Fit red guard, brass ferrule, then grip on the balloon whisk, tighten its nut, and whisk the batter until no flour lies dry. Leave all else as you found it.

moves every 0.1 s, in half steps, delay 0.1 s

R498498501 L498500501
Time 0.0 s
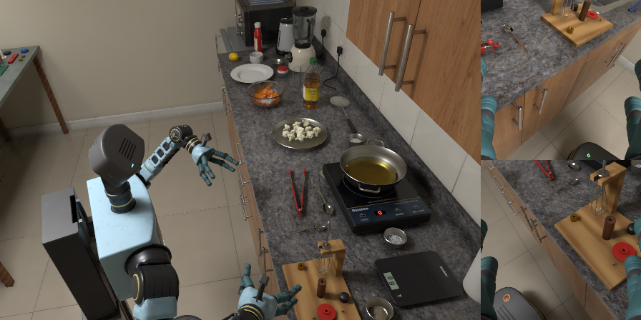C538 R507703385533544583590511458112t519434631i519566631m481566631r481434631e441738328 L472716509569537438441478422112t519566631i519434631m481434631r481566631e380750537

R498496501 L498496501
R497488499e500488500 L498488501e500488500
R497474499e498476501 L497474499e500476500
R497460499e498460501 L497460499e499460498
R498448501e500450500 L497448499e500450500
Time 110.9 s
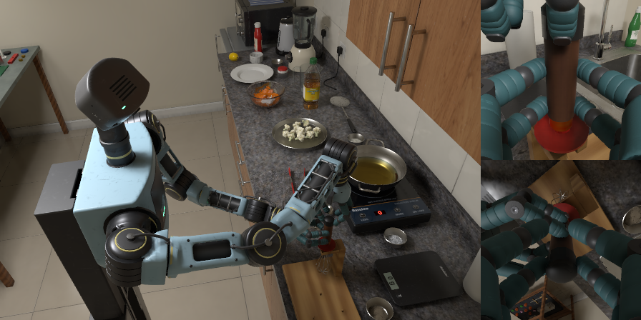C538 R553700437499600499588501452009t519486628i519511627m481519630r481482630e502663384 L550714433590500456456500410016t518517630i519484630m481484630r481517630e435717496

R499498498500510500500t500514492i500480486m500461474r500539475
Rt500507496i500489493m500468482r500531482
R498498501500506500500t500501500i500497499m500476489r500523489
R498498501500506500500t500495502i500506502m500485494r500514494
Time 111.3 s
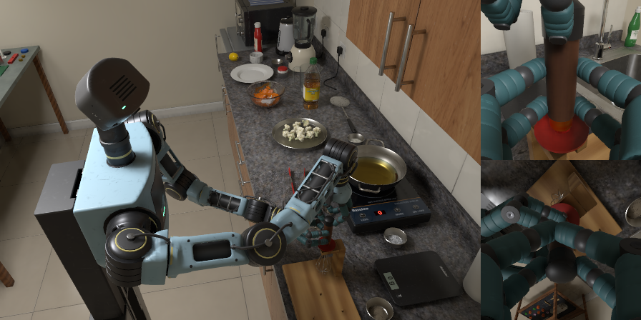C538 R554700436499600499584500446000t519492625i519502623m481518630r481482630e502663384 L550714433590500456456500410016t519517630i519484630m481484630r481517630e435716496

R497498499500506500500t500490505i500515506m500495499r500505499
R497498499500506500500t500489504i500516506m500498499r500502499 Lt500476489i499535478m499537476
R497500499500506500500t500502499i500498500m500483494r500517494
R497500499500506500500t500518491i500476487m500467483r500533483
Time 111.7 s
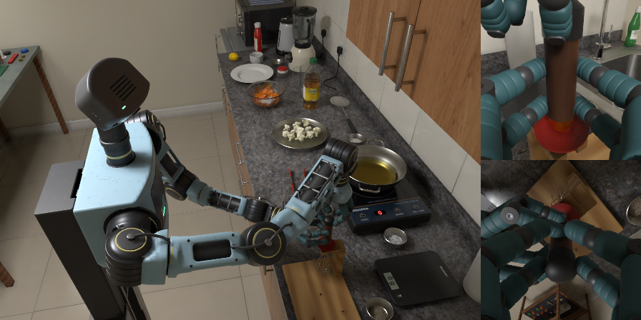C538 R554700436499600500583500444014t519483630i519513628m481519631r481481630e502663384 L550714433590500456456500410016t519516630i519484630m481484630r481517630e435716496

Rt500527484i500464474m500457470r500543471
R497500499500506500500t500519489i500473480r500542471
Rt500510495i500484490m500464478r500536479
R498498501500506500500t500504498i500493495m500471485r500528485
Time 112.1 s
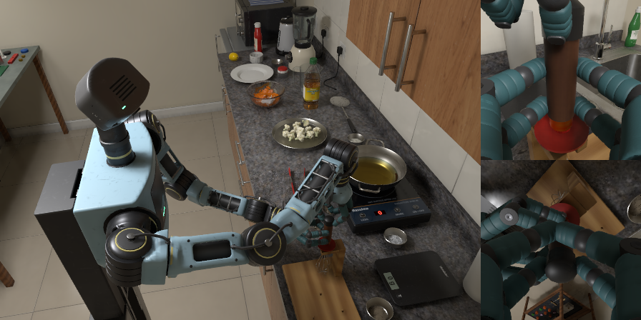C538 R554700436499600500581500442000t519493625i519502623m481518630r481482630e502663384 L550714433590500456456500410016t519516630i519484630m481484630r481517630e435717496

R498498501500506500500t500498501i500501500m500480491r500520491
Rt500492503i500510504m500489496r500510496
R497498499499506498500t500488505i500517507m500498500r500502500
Ri500514506
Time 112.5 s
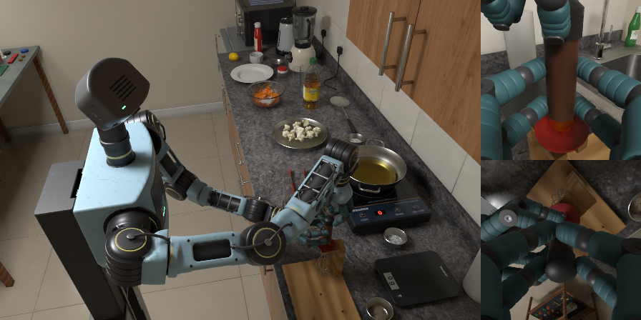C538 R554700436499600500580500440000t519489627i519505624m481519630r481481630e502663384 L550714433590500456456500410016t519516630i519484630m481484630r481517630e435717496

R497500499500504500500t500493503i500511504m500499500r500500499
Rt500493501i500510502m500504500r500496500
Rt500492500i500510501m500507500r500493500
Rt500494500i500508501m500507500
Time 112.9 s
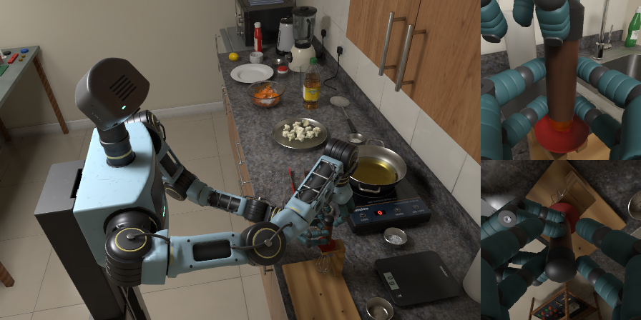C538 R554700436499600499579500438027t519478631i519521630m481521631r481479630e502663384 L550714433590500456456500410016t519516630i519484630m481484630r481517630e435717496

Rm500504500
Ri500502500
hold
hold
R494498502500476500500m500501500r500499500
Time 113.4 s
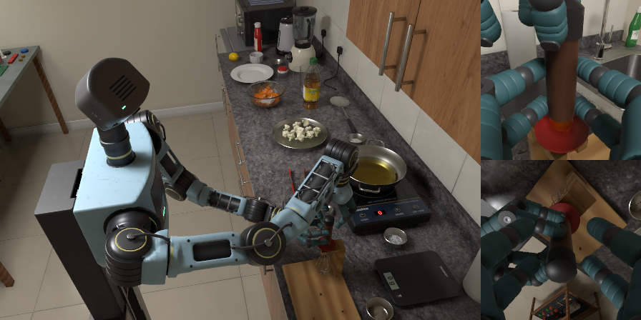C538 R554700436499600499578500438040t519472631i519528631m481527631r481473631e502663384 L550714433590500456456500410016t519516630i519484630m481484630r481517630e435717496

R491498503500448500500
R485498505500416500500
R480498505500398500500m500499500e502496487
R482500502500398500500t500507498i500490498m500489497r500510498e503494484
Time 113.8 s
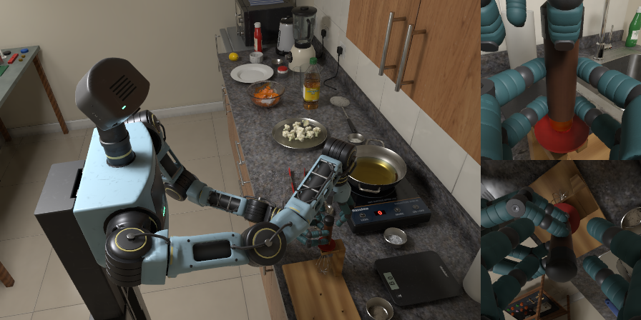C538 R553700437499600499593500464040t519472631i519528631m481528631r481473631e502663384 L550714433590500456456500410016t519516630i519484630m481484630r481517630e435717496

R484500502500410500500t500505500i500496500m500495500r500504500
R487498500500440500500t500509500i500492500m500493500r500508500
Rt500509498i500486496m500486496r500514496
R496498499t500519492i500470486m500469485r500530486
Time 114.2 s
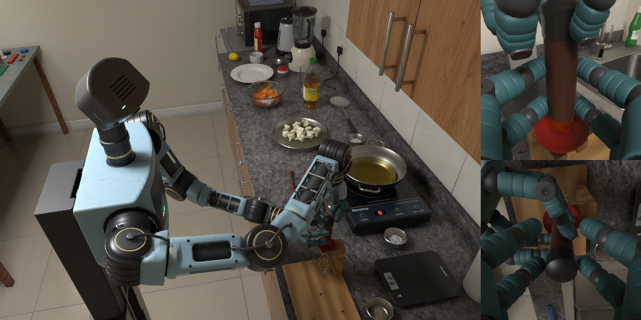C538 R551700437500600499599500510025t519480631i519521630m481521631r481479630e502663381 L550714433590500457457500410016t519516630i519484630m481484630r481517630e435716496

Rt500525485i500461474m500457471r500541472
Rt500519489i500471480r500540473
R497498499500500500500t500510495i500484490m500462476r500537477
Rt500504498i500493496m500469483r500530484
Rt500498500i500501500m500477489r500521490
Rt500492503i500509504m500486495r500512496
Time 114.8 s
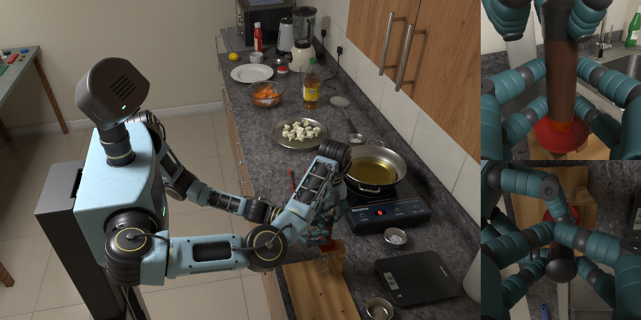C538 R551700437500600499599500513000t519491625i519502622m481519630r481482630e502663381 L550714433590500456456500410016t519516630i519484630m481484630r481517630e435716496

Rt500487505i500518507m500496499r500503500
R496498501t500492503i500513505m500492497r500506498
Rt500509496i500489494m500474487r500525488
Rt500524487i500468479m500460474r500540474
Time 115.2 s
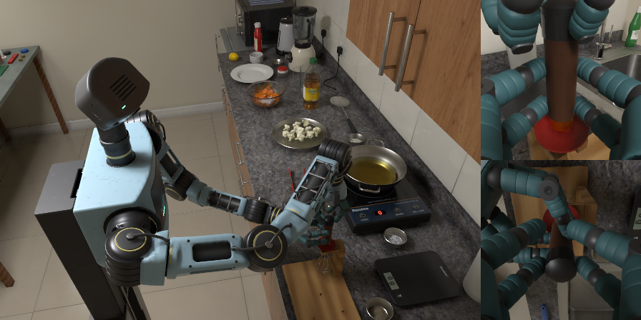C538 R551700437500600499599500513018t519480629i519515628m481520630r481480630e502663381 L550714433590500456456500410016t519516630i519484630m481484630r481517630e435716496

Rt500522488i500469479m500459472r500540473
Rt500512494i500482488
Rt500506497i500490494m500465480r500533481
Rt500501500i500498499m500473486r500525487
Rt500495502i500506503m500481492r500517493
Rt500489504i500515506m500491497r500507497
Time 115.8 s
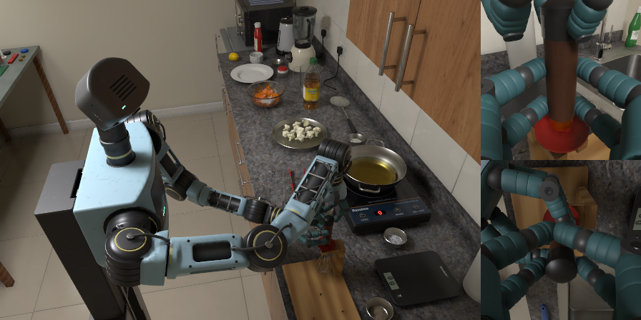C538 R551700437500600499599500513000t519490625i519502622m481519630r481482629e502663381 L550714433590500456456500410016t519516630i519484630m481484630r481517630e435716496

Rt500484505i500522507m500501500r500498500
Rt500499500i500501500m500483493r500516494
Rt500518492i500477487m500466482r500533483
Rt500527486i500465476m500458472r500541473
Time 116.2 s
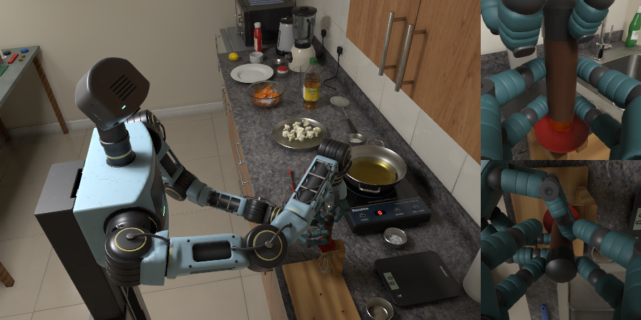C538 R551700437500600499599500513016t519481628i519514627m481519630r481481629e502663381 L550714433590500456456500410016t519516630i519484630m481484630r481517630e435716496

Rt500518491i500474483r500540474
Rt500509496i500487492m500462476r500537477
Rt500503499i500495498m500469483r500529484
Rt500498502i500503502m500477490r500521491
Rt500492504i500511505m500486495r500512496
Rt500486505i500519507m500496499r500502499
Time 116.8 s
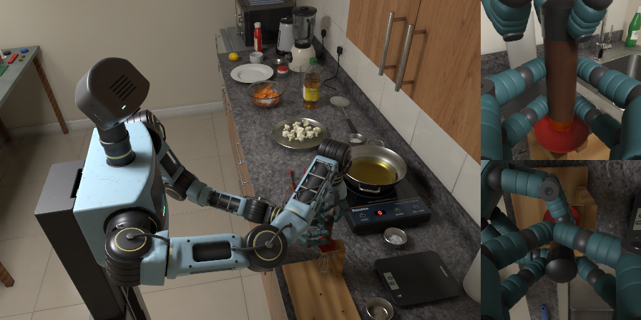C538 R551700437500600499599500513000t519490625i519502622m481519630r481482629e502663381 L550714433590500456456500410016t519516630i519484630m481484630r481517630e435716496

Rt500491503i500513505m500492498r500506498
Rt500509496i500489495m500474488r500525489
Rt500525487i500468479m500460474r500539475
Rt500523487i500468479m500459472r500540473
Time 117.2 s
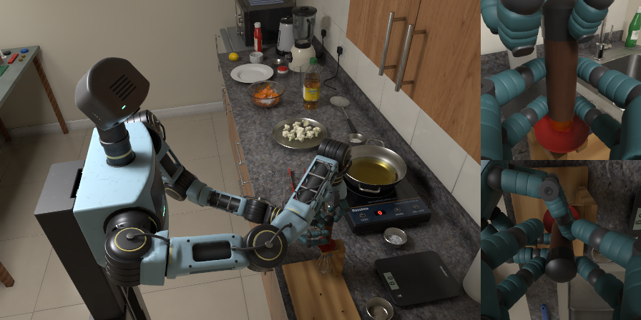C538 R551700437500600499599500513015t519482629i519514627m481519630r481481630e502663381 L550714433590500456456500410016t519516630i519484630m481484630r481517630e435716496

Rt500512493i500482487
Rt500506498i500491495m500465480r500533481
Rt500500501i500499500m500473486r500526487
Rt500494502i500507503m500482492r500517493
Rt500489504i500515506m500491497r500507497 Lt499477489m501536477
Rt500485505i500522508m500501500r500498501
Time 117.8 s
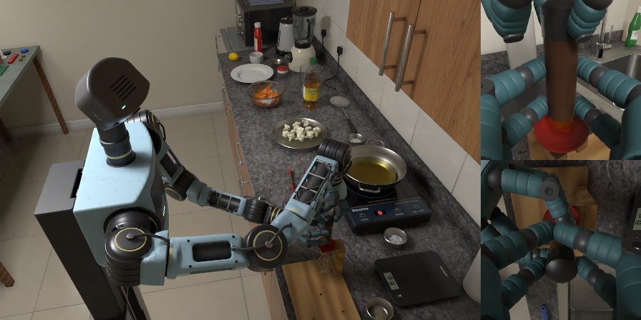C538 R551700437500600499599500513000t519489626i519503622m481519630r481482630e502663381 L550714433590500456456500410016t519516630i519484630m481484630r481517630e435716496

Rt500500501i500501501m500483493r500516494
Rt500518491i500477487m500466481r500533482
Rt500527486i500465476m500458472r500541473
Rt500518489i500474482
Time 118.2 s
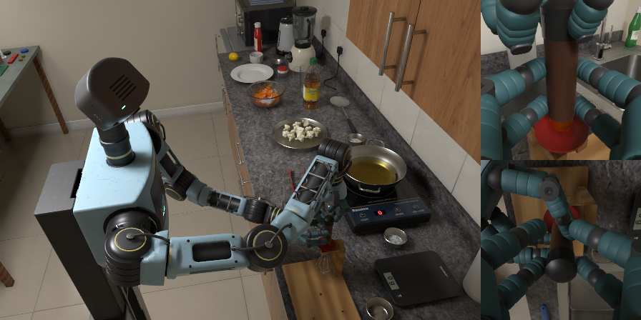C538 R550700437500600499599500513006t519486627i519509625m481519630r481482630e502663381 L550714433590500456456500410016t518517630i519484630m481484630r481517630e435716496

Rt500509496i500487492m500462476r500537477
Rt500503499i500495498m500469483r500530484
Rt500497502i500503502m500477490r500522490
Rt500491503i500511505m500486495r500512495
Rt500486505i500519507m500496499r500503499
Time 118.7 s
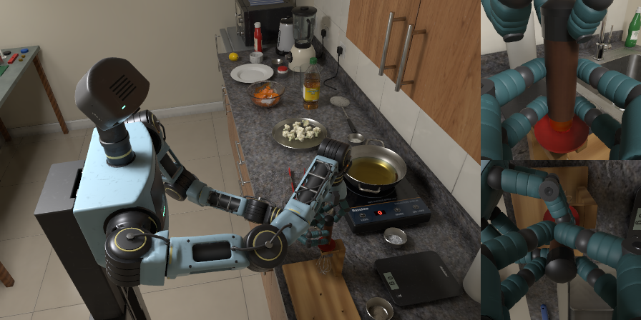C538 R551700437500600499599500513000t519489626i519503622m481519630r481482630e502663381 L550714433590500456456500410016t518517630i519484630m481484630r481517630e435716496

Rt500491503i500513505m500492497r500506498
Rt500509497i500489495m500474488r500525489
Rt500525487i500468479m500460474r500539475
Rt500523488i500468479m500459473r500540474
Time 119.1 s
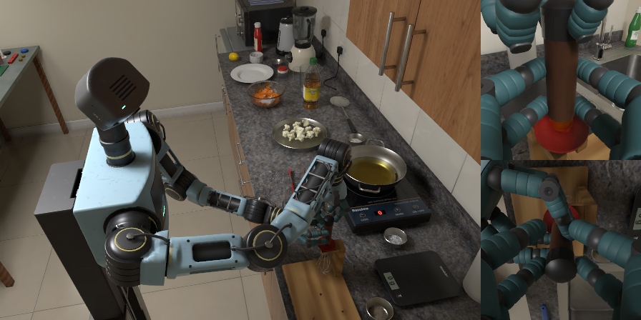C538 R551700437500600499599500513006t519486627i519509625m481518630r481481630e502663381 L550714433590500456456500410016t518517630i519484630m481484630r481517630e435716496

Rt500512493i500482488
Rt500506497i500491495m500466479r500533480
Rt500500501i500499500m500473486r500526487
R498498501500504500500t500494503i500507504m500482493r500517493
R500498500500520500500t500489504i500515506m500491497r500508497
R504498499500540500500t500484505i500522508m500501500r500498500
R508500499500560500500t500499500i500501501m500483493r500516494
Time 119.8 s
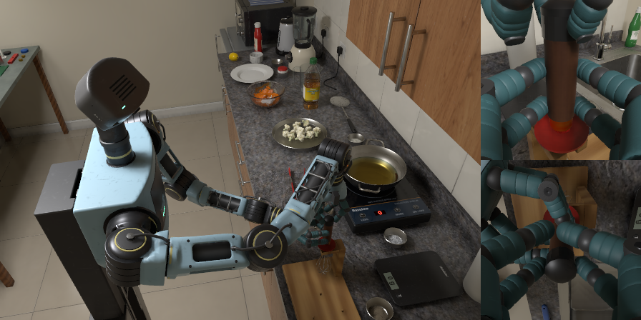C538 R551700437500600499599500511005t519486627i519507624m481519630r481481630e502663381 L550714433590500456456500410016t518517630i519484630m481484630r481517630e435716496

R510500499500570500500t500518492i500477487m500466481r500533482
R509500497500574500500t500527486i500464476m500458472r500541473 Lm500537476r500462475
R507498495500570500500t500519490i500474482r500540474
R505498496500560500500t500509495i500487492m500463476r500537477
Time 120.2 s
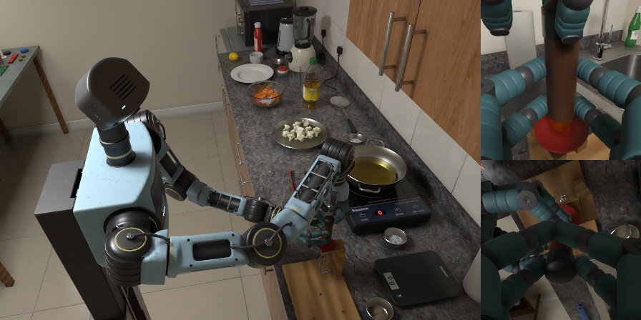C538 R553700437499600499597500476000t519491624i519501621m481518630r481482629e502663383 L550714433590500456456500410016t518517630i519484630m481484630r481517630e435716496

R503498497499546498500t500503499i500495498m500470484r500529485
R501498497499532498500t500497502i500503502m500478490r500521491
Rt500491504i500511505m500487495r500512496
R499498498500512500500t500486505i500519507m500497499r500502499
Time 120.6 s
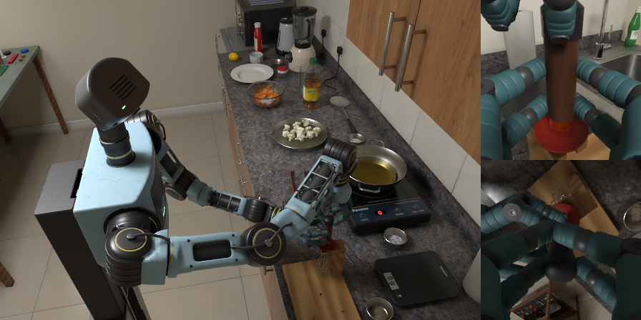C538 R554700437500600500586500449000t519490625i519502622m481518630r481482629e502663384 L550714433590500456456500410016t518516630i519484630m481484630r481517630e435716496

Rt500492503i500513505m500493498r500506498
R497500499500506500500t500510496i500489495m500475489r500525489
R497500499500506500500t500525487i500468479m500461474r500539475
Rt500523487i500469479m500460473r500540473
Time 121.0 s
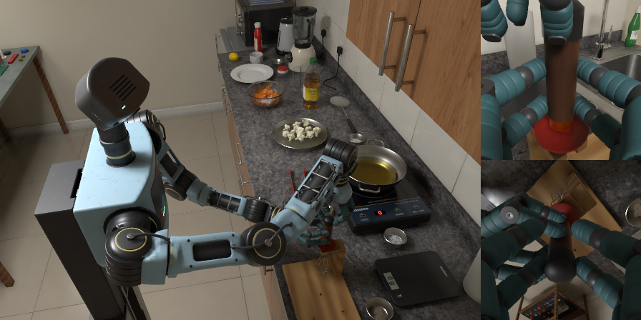C538 R554700437500600500584500445015t519482629i519514627m481518630r481481630e502663384 L550714433590500456456500410016t518517630i519484630m481484630r481517630e435716496

R497498499500506500500t500512493i500482488
Rt500506497i500491495m500467480r500533481
R498498501500506500500t500500501i500499500m500474487r500526488
Rt500494503i500507503m500483493r500517493
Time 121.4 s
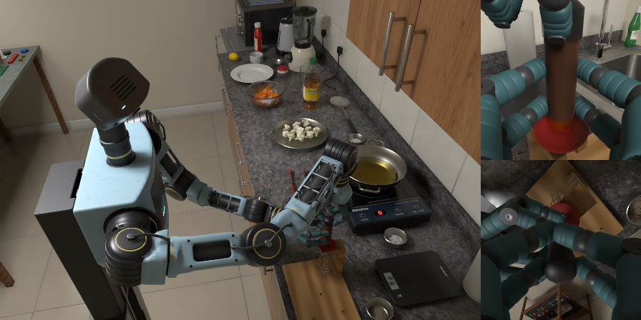C538 R554700436500600500582500443000t519492624i519502621m481517629r481482629e502663384 L550714433590500456456500410016t518517630i519484630m481484630r481517630e435716496

R498498501500506500500t500488504i500515506m500492497r500508497
Rt500484505i500522508m500501500r500498500
R497498499500506500500t500499500i500501501m500484494r500516494
Rt500518492i500477487m500467482r500533482
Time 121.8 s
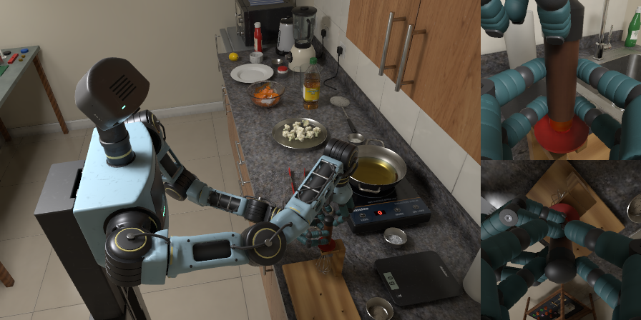C538 R554700436499600500581500441018t519480629i519514627m481519630r481480630e502663384 L550714433590500456456500410016t518517630i519484630m481484630r481517630e435716496

R497500499500506500500t500527486i500464476m500459473r500541473
Rt500519490i500474482m500460473
R497498499500506500500t500511494i500484489r500539474
Rt500504499i500494497m500470483r500530484
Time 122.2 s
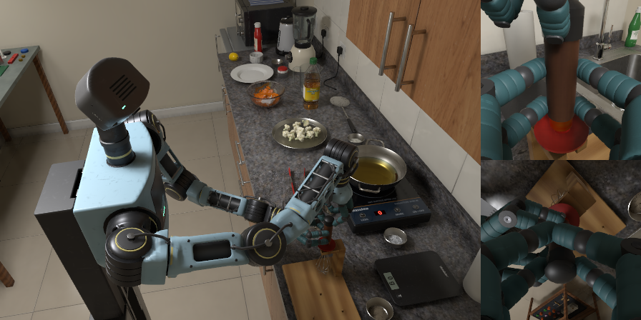C538 R554700436499600500579500439000t519492624i519501620m481517630r481482629e502663384 L550714433590500456456500410016t518517630i519484630m481484630r481517630e435716496

Rt500490505i500513507m500491497r500510497
Rt500479507i500528510m500507501r500493501
Ri500528509m500510502r500491502
Ri500519504m500510501r500490501
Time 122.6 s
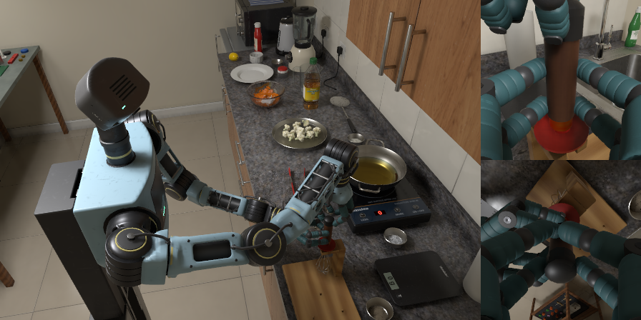C538 R554700436499600500578500438013t519482629i519511626m481519630r481480630e502663384 L550714433590500456456500410016t518517630i519484630m481484630r481517630e435716496

Rm500506501r500494501
Rt500499500i500502501m500502500r500498500
Rt500501500
Ri500499501r500501500
Ri500499500
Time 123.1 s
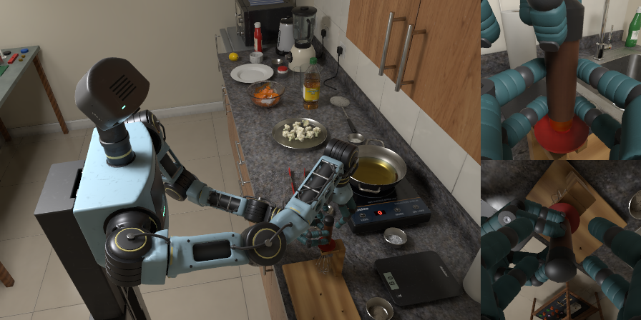C538 R554700436499600500578500437041t519471632i519529631m481528631r481473631e502663384 L550714433590500457457500410016t518517630i519484630m481484630r481517630e435716496

Rt500501500i500499500
Ri500499500
Rt500501500i500499500
Ri500499500
R496500501500486500500r500499500
R492500503500462500500
R487498507500432500500
R483498506500406500500e503494490
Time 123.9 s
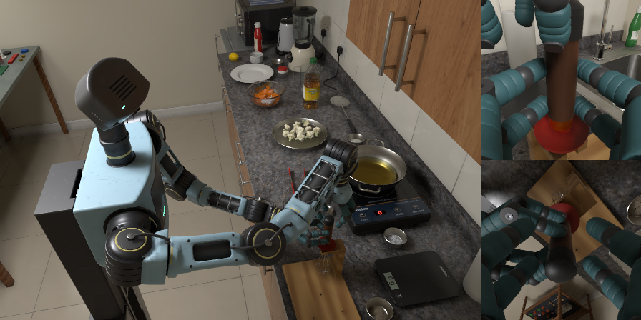C538 R554700437499600500585500447039t519472632i519528631m481528631r481472631e502663384 L550714433590500457457500410016t518517630i519484630m481484630r481517630e435716496

R480498505500396500500t500504499i500496499m500496499r500504499e504494486
R482500502500402500500t500509498i500487497m500487497r500513497
R485498501500424500500t500511500i500490500m500490500r500510500
R491500499500456500500t500506499i500491498m500491498r500509498
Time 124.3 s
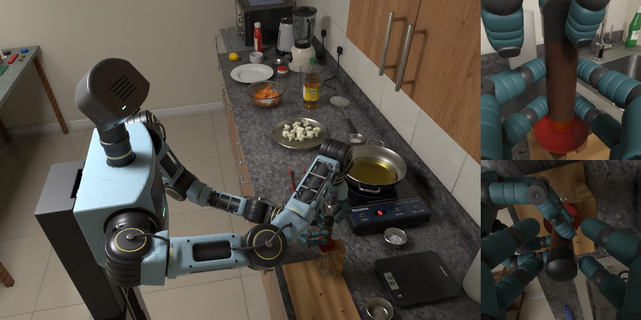C538 R551700437500600499600500499026t519478630i519521630m481521630r481479630e502663382 L550714433590500457457500410016t518517630i519484630m481484630r481517630e435717496

R494498500500480500500t500514494i500478491m500477491r500522491
Rt500523487i500466479m500463478r500537478
Rt500523487i500467477m500460473r500540473
Rt500512493i500482487m500463476r500536477
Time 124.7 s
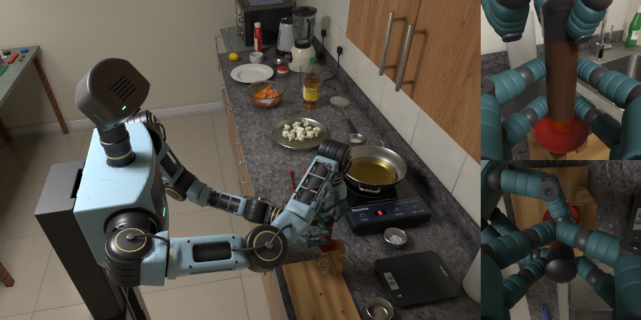C538 R551700437500600499599500513000t519492625i519502623m481518630r481482630e502663381 L550714433590500457457500410016t518517630i519484630m481484630r481517630e435717496

Rt500505497i500491494m500471484r500529484
Rt500499500i500499499m500479491r500521491
Rt500493503i500508503m500488496r500511496
Rt500488504i500517506m500498499r500501499
Rt500488504i500518506m500501500r500499500
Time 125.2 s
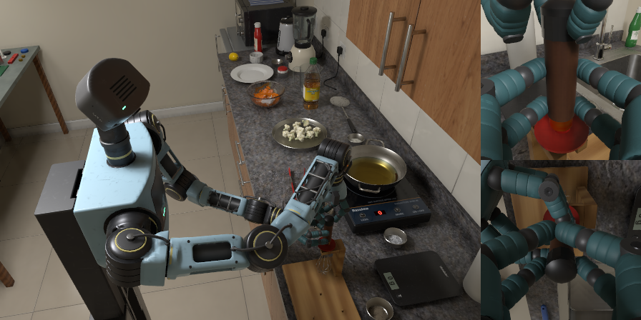C538 R551700437500600499599500513000t519489626i519504624m481519630r481482630e502663381 L550714433590500456456500410016t518517630i519484630m481484630r481517630e435717496

Rt500503499i500497499m500484494r500516494
Rt500520491i500474485m500467482r500533482
Rt500527485i500464475m500459472r500541473
Rt500518490i500474482
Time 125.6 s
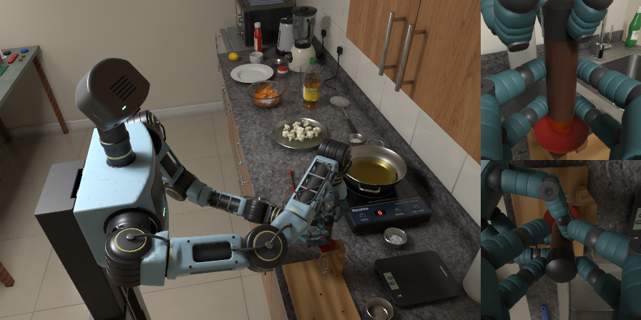C538 R551700437500600499599500513002t519489627i519507625m481518630r481482630e502663381 L550714433590500456456500410016t518517630i519484630m481484630r481517630e435717496

Rt500508496i500487492m500466480r500533480
Rt500502499i500495498m500474487r500526487
Rt500496502i500504502m500482493r500517493
Rt500490504i500512505m500492497r500508497
Rt500486505i500520507m500501500r500498500
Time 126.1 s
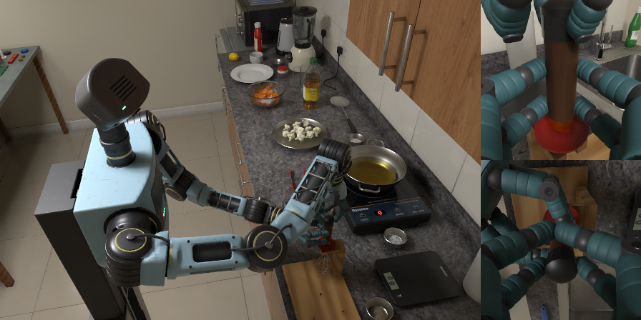C538 R551700437500600499599500513000t519489626i519504623m481519630r481482630e502663381 L550714433590500456456500410016t518517630i519484630m481484630r481517630e435717496

Rt500494502i500509504m500493498r500507498
Rt500512494i500485492m500474488r500525488
Rt500526486i500465477m500460474r500540475
Rt500523487i500468477m500459472r500540473
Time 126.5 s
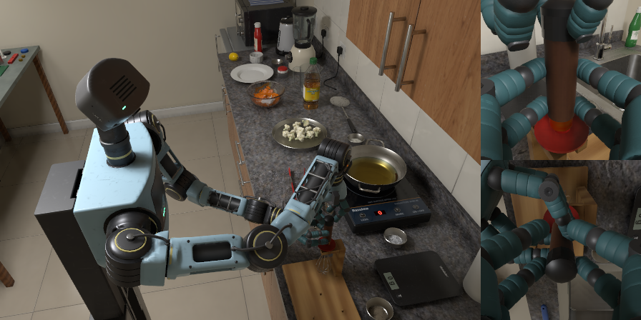C538 R551700437500600499599500513002t519489626i519507625m481518630r481482629e502663381 L550714433590500456456500410016t518517630i519484630m481484630r481517630e435717496

Rt500511495i500484489m500463476r500537477
Rt500505498i500492496m500470484r500530484
Rt500499501i500500501m500478490r500522490
Rt500493503i500509504m500487495r500513495
Rt500487505i500517506m500497499r500503499
Rt500492503i500512505m500493498r500506498
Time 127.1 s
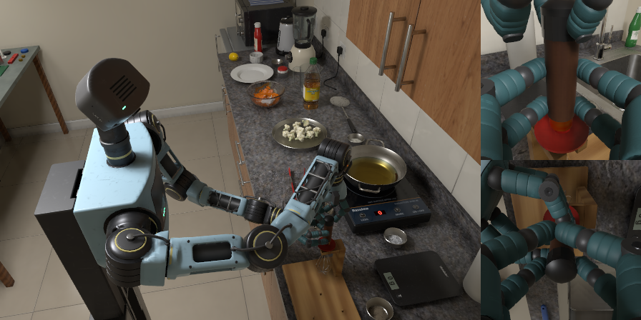C538 R551700437500600499599500513000t519489626i519504623m481519630r481482630e502663381 L550714433590500456456500410016t518517630i519484630m481484630r481517630e435717496

Rt500509496i500489494m500475488r500525488 Lt501477489i499535477m499537476r499462474
Rt500524487i500468479m500460475r500539475
Rt500523487i500469478m500459472r500540473
Rt500513493i500481487m500460473r500539474
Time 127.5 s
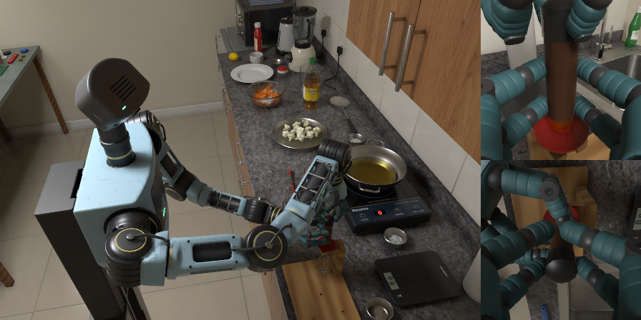C538 R551700437500600499599500513000t519492625i519503622m481518630r481482629e502663381 L550714433590500456456500410016t519517630i519484630m481484630r481517630e435717496

Rt500507496i500489493m500466480r500533480
Rt500501500i500497499m500474487r500526488
Rt500495502i500505502m500482492r500517493
Rt500490505i500514506m500492498r500508498
Rt500486505i500521507m500501500r500498500
Rt500501500i500501501m500483494r500516494
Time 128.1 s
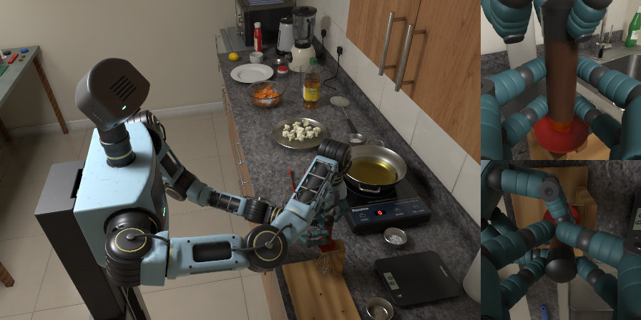C538 R551700437500600499599500513003t519487627i519506624m481519630r481482630e502663381 L550714433590500456456500410016t519517630i519484630m481484630r481517630e435717496

Rt500518491i500477487m500467482r500533482
Rt500526485i500465476m500459472r500541473
Rt500518490i500474482
Rt500510495i500485490m500463476r500537476
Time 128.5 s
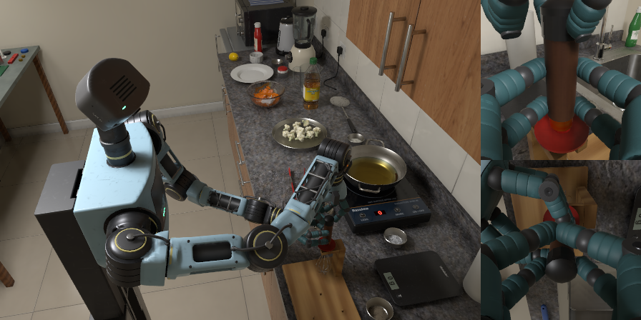C538 R551700437500600499599500513000t519492624i519502622m481518630r481482630e502663381 L550714433590500456456500410016t519517630i519484630m481484630r481517630e435717496

Rt500504499i500493497m500470484r500530484
Rt500498501i500501501m500478490r500522490
Rt500492503i500509504m500487495r500512495
Rt500487505i500517507m500497499r500503499
Rt500492503i500512505m500493498r500506498
Rt500509496i500488494m500475488r500525488
